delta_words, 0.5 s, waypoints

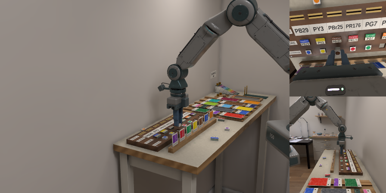R 134 454 1284, 1 100 -1, 57 0 82, 20. Base. Camera 491, -1 25 97, 100 2 0

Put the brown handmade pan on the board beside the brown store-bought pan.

R down 11 tipleft 1 close 4 B500500500
